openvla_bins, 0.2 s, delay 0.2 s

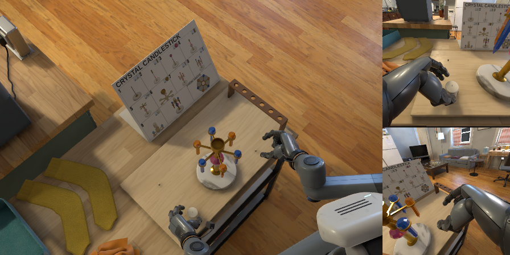R 251 64 1331, -60 19 78, 30 -85 43, 26, tips 17 17 124, 26 76 125, 6 44 75, -13 40 67. L -6 304 1379, 32 -10 94, 88 39 -26, 51, tips 17 -13 124, 27 -80 125, 6 -81 125, -13 -40 67. Camera 2229, -4 -47 -88

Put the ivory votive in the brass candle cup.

128 128 128 128 128 128 71 128 128 128 128 128 128 128 128 128 128 128 128 128 128 131 128 128 128 97 128 127 128 128 131 128 128 131 128 128 128 128
